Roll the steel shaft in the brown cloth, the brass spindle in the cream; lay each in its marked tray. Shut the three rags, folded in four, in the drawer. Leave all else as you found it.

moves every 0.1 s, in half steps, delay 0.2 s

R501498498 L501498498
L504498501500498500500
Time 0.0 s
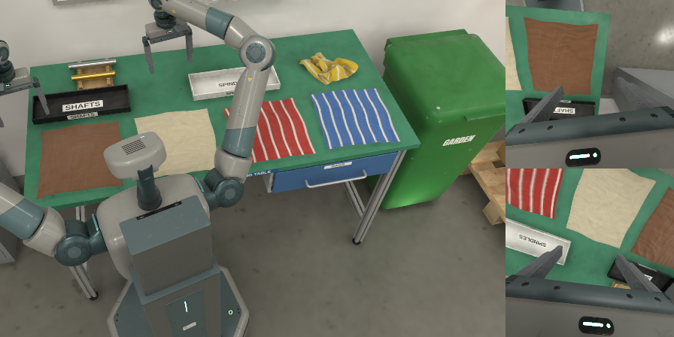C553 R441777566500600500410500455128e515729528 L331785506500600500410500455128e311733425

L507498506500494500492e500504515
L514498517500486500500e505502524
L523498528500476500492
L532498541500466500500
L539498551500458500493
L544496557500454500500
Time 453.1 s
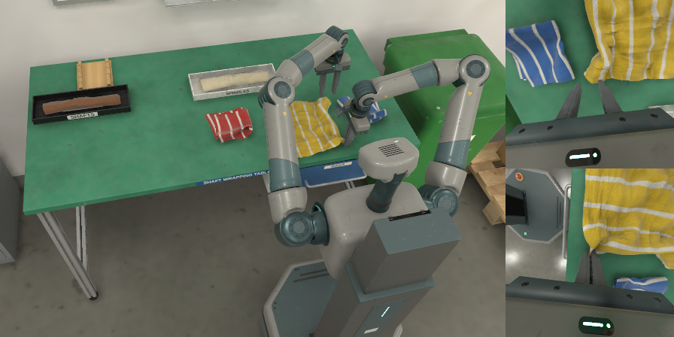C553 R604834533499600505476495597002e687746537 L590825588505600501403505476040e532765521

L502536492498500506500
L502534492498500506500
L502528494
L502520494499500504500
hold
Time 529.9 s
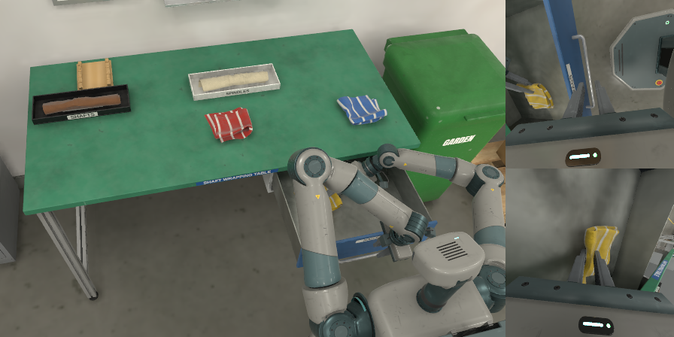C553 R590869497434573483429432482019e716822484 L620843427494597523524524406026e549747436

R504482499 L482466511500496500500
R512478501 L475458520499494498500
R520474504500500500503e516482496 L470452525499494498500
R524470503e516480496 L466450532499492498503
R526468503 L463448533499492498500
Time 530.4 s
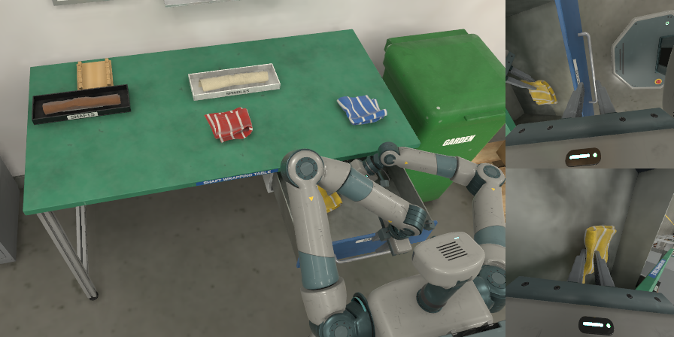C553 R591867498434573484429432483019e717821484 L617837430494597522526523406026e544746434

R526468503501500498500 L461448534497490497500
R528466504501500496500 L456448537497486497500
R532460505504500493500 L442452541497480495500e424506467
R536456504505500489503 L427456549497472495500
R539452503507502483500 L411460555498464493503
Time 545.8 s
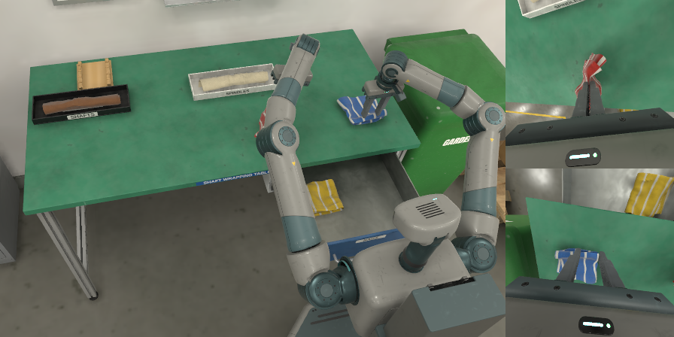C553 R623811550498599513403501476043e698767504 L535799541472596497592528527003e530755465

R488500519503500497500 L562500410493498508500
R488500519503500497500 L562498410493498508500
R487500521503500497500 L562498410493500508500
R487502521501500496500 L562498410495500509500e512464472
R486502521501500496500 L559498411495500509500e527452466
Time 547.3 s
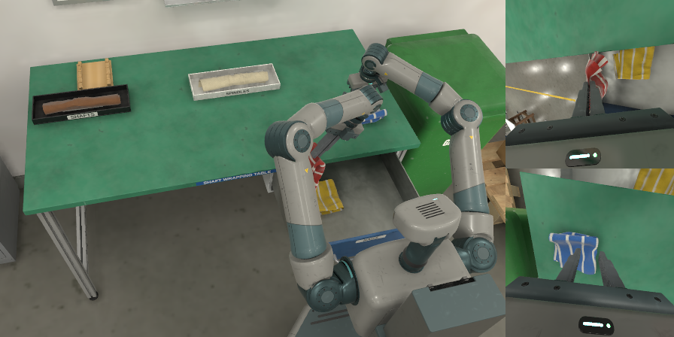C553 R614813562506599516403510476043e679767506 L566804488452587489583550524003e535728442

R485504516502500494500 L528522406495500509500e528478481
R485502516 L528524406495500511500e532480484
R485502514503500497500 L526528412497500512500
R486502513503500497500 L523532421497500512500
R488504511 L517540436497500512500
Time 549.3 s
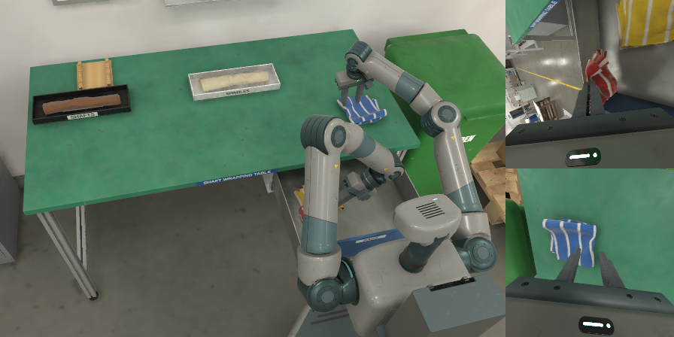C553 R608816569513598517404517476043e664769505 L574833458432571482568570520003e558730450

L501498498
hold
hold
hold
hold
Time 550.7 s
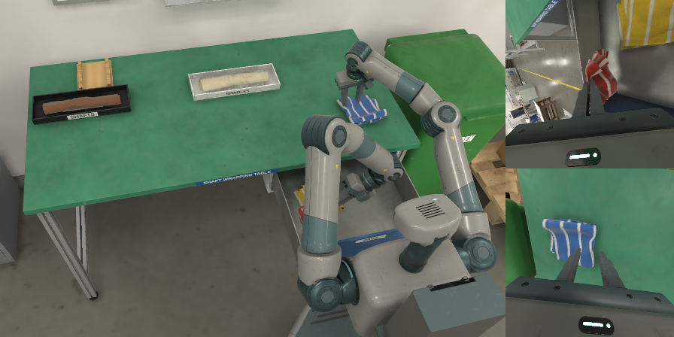C553 R608816569513598517404517476043e664769505 L574834457431570483567571521003e559731451

L477546485498500508500
L481548486498500508500
L493546490
L505544491
L520542495
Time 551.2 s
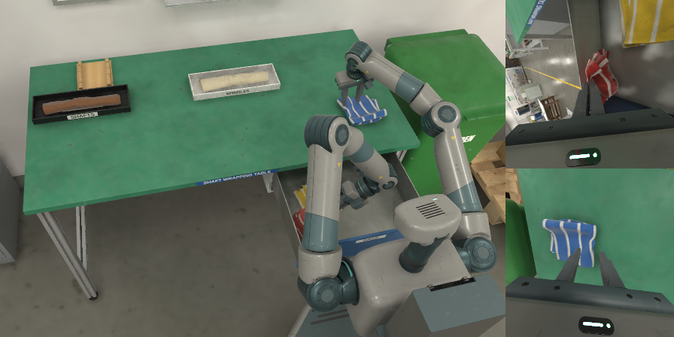C553 R608816569513598517404517476043e664769505 L570842455428567481564575520003e562735456

L533542501
L541540504501500496500e527544535
L546540505e515554542
L546538505502500494500e509556542
L548536506502500494500e506562543
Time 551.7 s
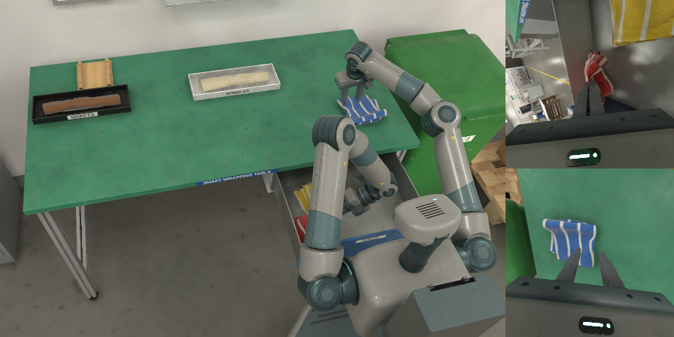C553 R608815569513598517404517476043e664769505 L573851455427565481562576519003e568742461

L548536506502500494500e504564543
L550536506502500494500e512558539
L550536506502500494500e521550529
L550534506502500494500e527542522
L550532506502500494500e520548525
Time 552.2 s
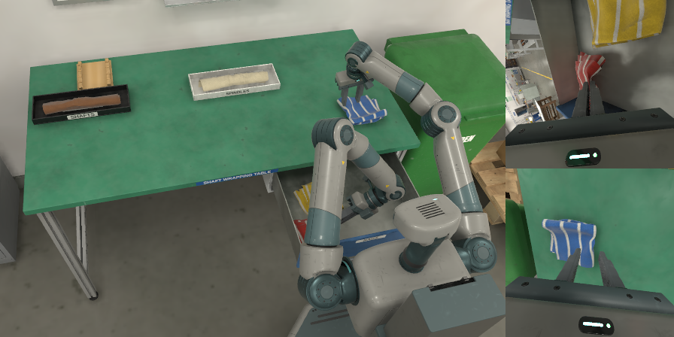C553 R608816569513598517404517476043e664769505 L583858456429568482565573520003e570753469

L548530508502500494500e510556530
L546526507504500495500e511554528
L545526509e519544520
L544522507501500496500
L543520509501500496500
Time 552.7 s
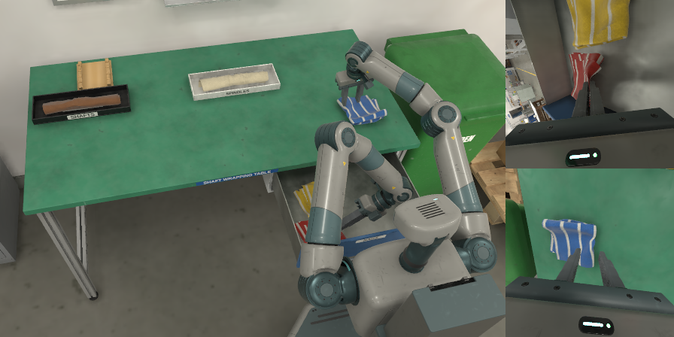C553 R608815569513598517404517476043e664769505 L592865458432571482568571521003e574762474

L540518507502502494500e518530511
L534516506e511534514
L526512503e499536516
L518508501501500498500e495536515
L510504501
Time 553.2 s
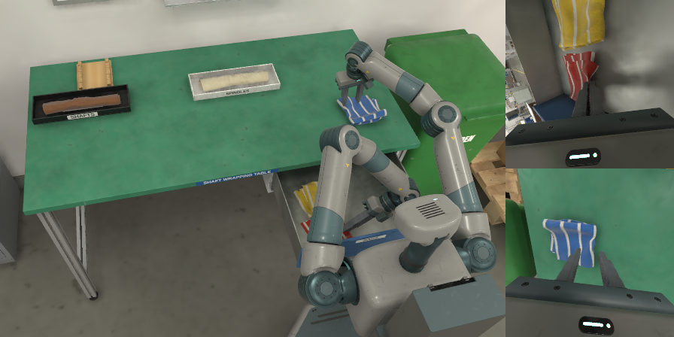C553 R608815569513598517404517476043e664769505 L601869460433573483570569521003e579768476

hold
hold
hold
hold
L499498498500500500490
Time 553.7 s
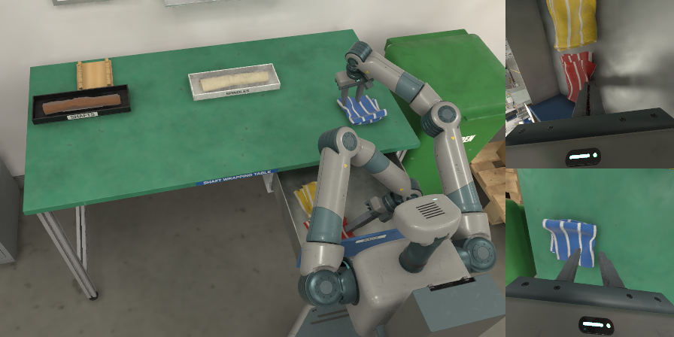C553 R608816569513598517404517476043e664769505 L603870461434573484570568521003e579772478

hold
L497496497500500500510
L495494496500500500505
L493494496
L492492498
L492492498500500500512
L492492498
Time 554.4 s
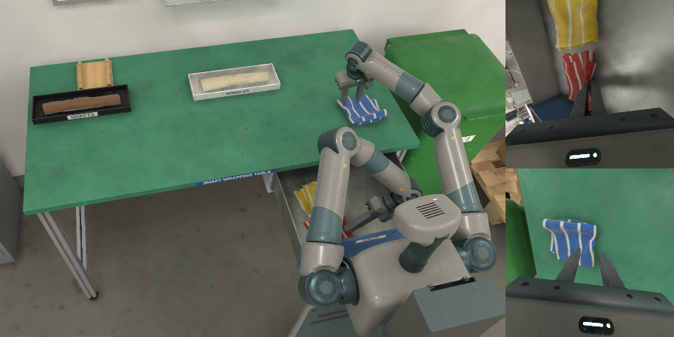C553 R608816569513598517404517476043e664769505 L603870460434573483570568521006e578772478

L495490496500500500511
L501486498
L509482498
L516476501
L522472502
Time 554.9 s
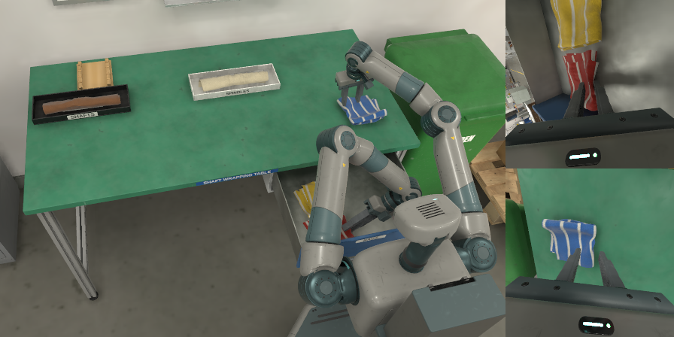C553 R608816569513598517404517476043e664769505 L602868460434573483570568521022e577771478

L524470505
L526468505
L526468505
L524466505501500498500
L519462506502500494500
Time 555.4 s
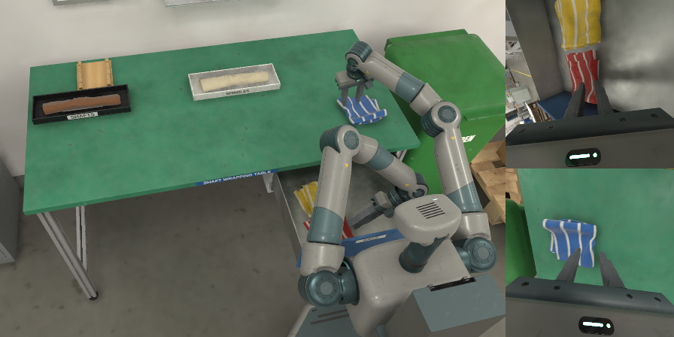C553 R608816569513598517404517476043e664769505 L606863461434573483570568521022e579768476

L510452507504500487503
L501442511505502476500
L494432513507502469505
L488426513506504464500
L480424513507504462500
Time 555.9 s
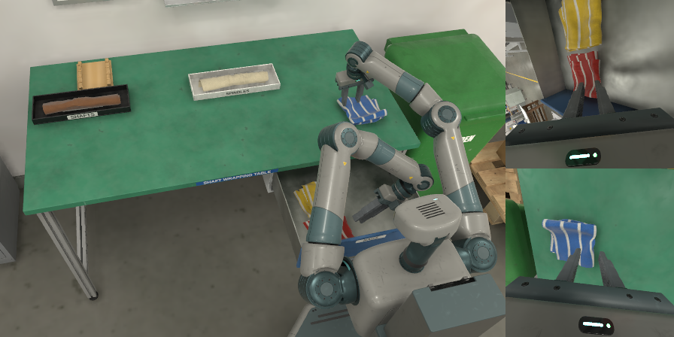C553 R608816569513598517404517476043e664769505 L609853463441580485577560522028e573761474

L468426511507504462500
L447430510507504462500
L426436505506504464500
L407442504508504465500
L396444501508504465500
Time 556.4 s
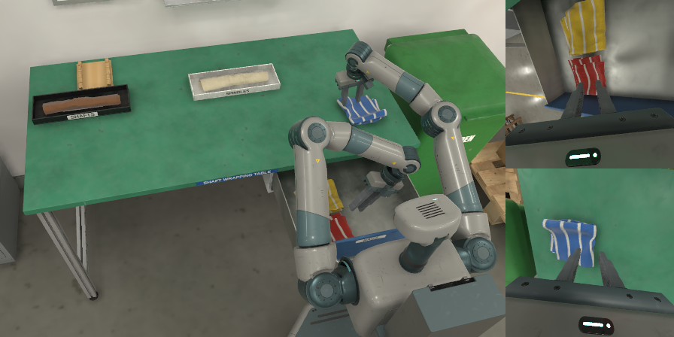C553 R608816569513598517404517476043e664769505 L604840466461592490589540522028e553753469

L390446499508504465500
L388446498508504465500
L389446501508506467500
L389446501508506467500
L389446501508506467500
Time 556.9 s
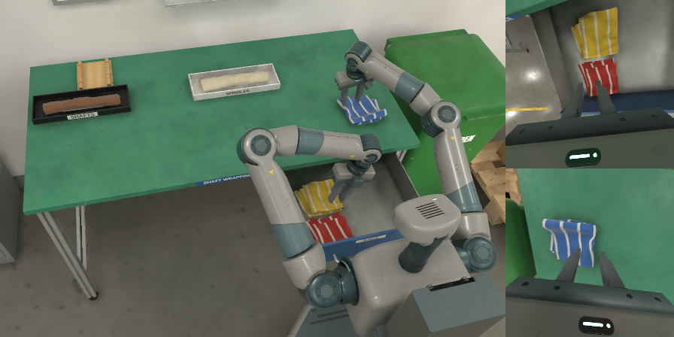C553 R608816569513598517404517476043e664769505 L583830466484599497597516521028e515753456

L389444501508504467500
L390444499508504467500
L394446498507504469500e385566381
L409452498506504473500
L429462500506502479500
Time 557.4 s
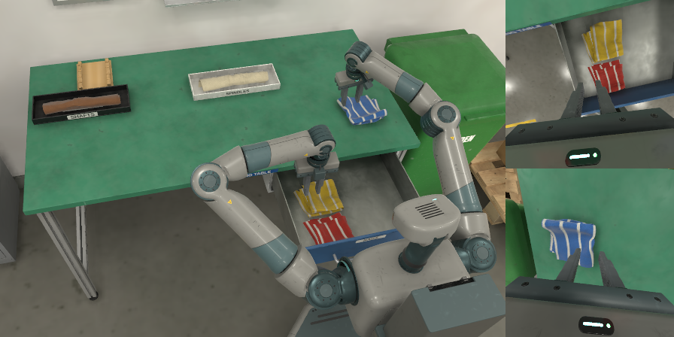C553 R608815569513598517404517476043e664769505 L562819467508600502598492517028e483764434

L454474499504502487500
hold
L492492500
hold
hold
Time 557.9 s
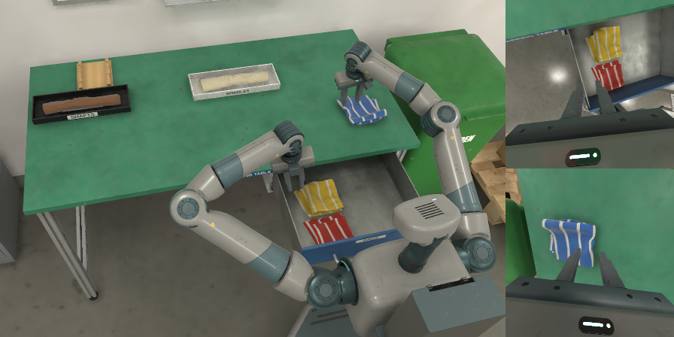C553 R608815569513598517404517476043e664769505 L550813467520598505597479515028e470773419

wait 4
L504498499
hold
hold
R504506499
R504516499498500501500
R508534502494500505500
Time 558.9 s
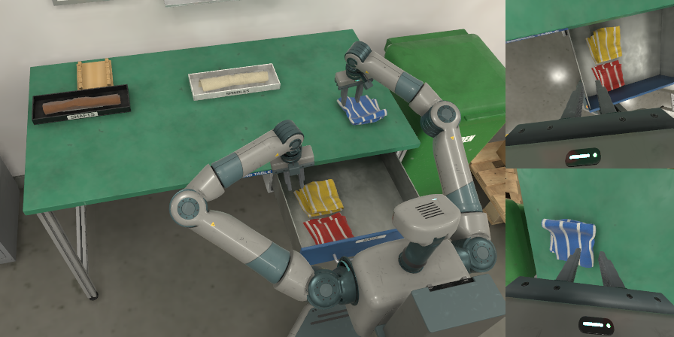C553 R608815569513598517404517476043e664769505 L550813467520598505597480515028e470773419

R509548505491500508500
R511558505491500508500
R509560505491502508500
R508554502494502507500
R504544499496500505500
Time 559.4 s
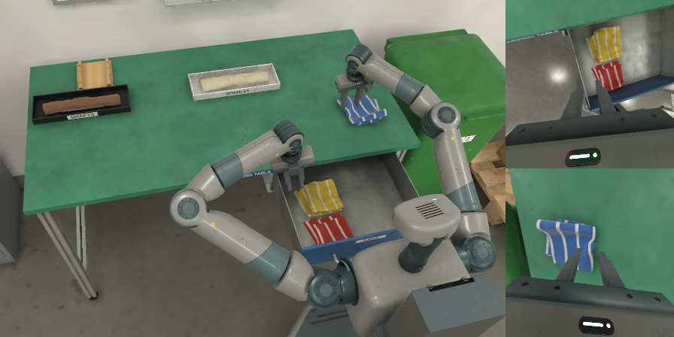C553 R609822570511598514404514476043e666773507 L550813467520598505597480515028e470773419

R504538499498500506500
R504532499499500504500
R502526499
R502520499499500502495
R504512499499500504500
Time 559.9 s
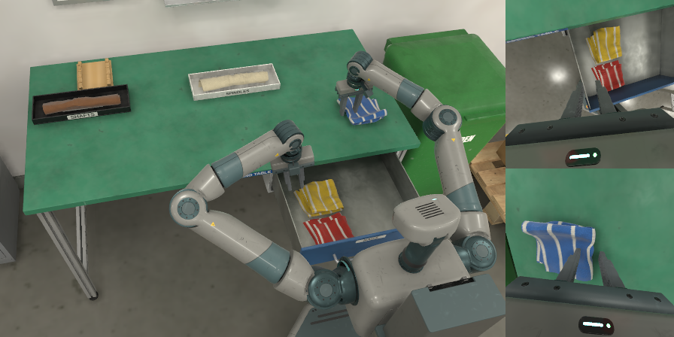C553 R610831571507599511403510476043e670779510 L550813467520598505597480515028e470773419

R508504500498500506492
R511500499498500508500
R511496499497500512496
R511496499496500520500
R508494500494500527496
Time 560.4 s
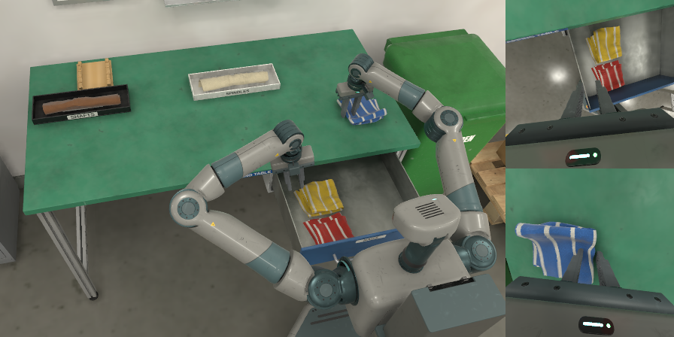C553 R610834571505599510403507476032e672780510 L550813467520598505597480515028e470773419

R510494501492500535500
R510494501491500539495
R510496501492500533500
R510496501495500524495
R509498498497500512500
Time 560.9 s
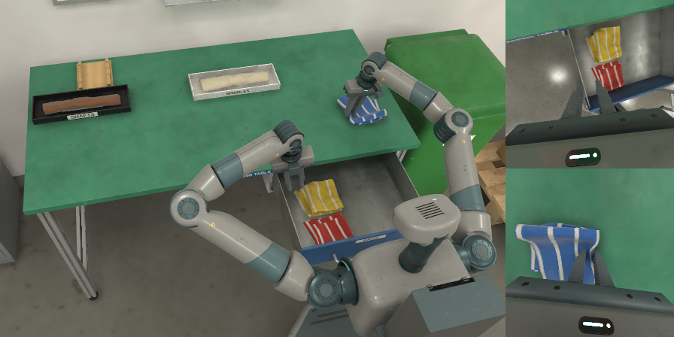C553 R612834571487599506404489476019e683784511 L550813467520598505597480515028e470773419

R509500498500500500493
R508500500501500488493
R510502501504500480500
R510502501506500479500
R508502500506500481500
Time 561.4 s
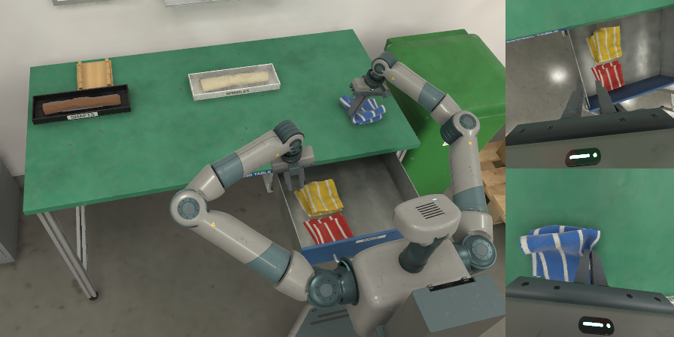C553 R613833572479598504405481476004e688786512 L550813467520598505597480515028e470773419

R506502500505500485500
R506502500
hold
hold
R502500499500500500497
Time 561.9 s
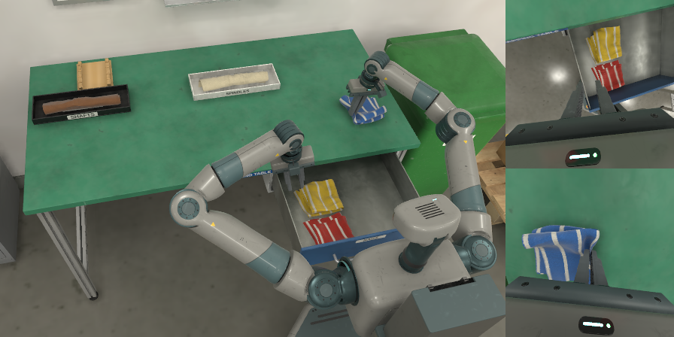C553 R614833572491599507403493476004e683783511 L550813467520598505597480515028e470773419

R502498499
hold
R502496499
R501494498
R501492498500500500504
hold
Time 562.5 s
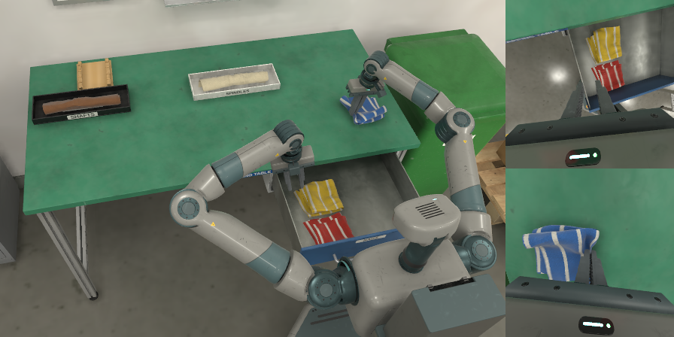C553 R614833572491599507403493476003e682783511 L550813467520598505597480515028e470773419

hold
R503496497
hold
hold
hold
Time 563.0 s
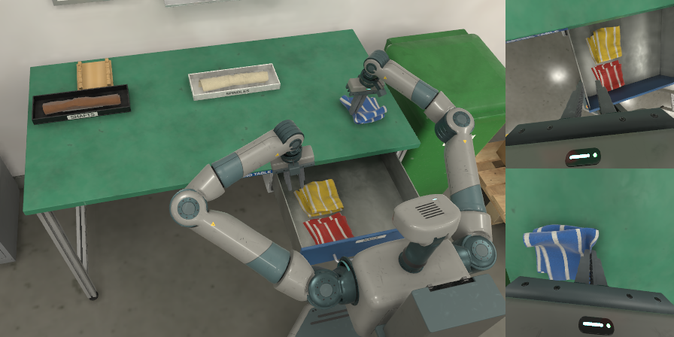C553 R614832572491599506403493476003e682782511 L550813467520598505597480515028e470773419

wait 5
R505498497
hold
hold
R502498499
hold
hold
R501494498 L499498498501500498500
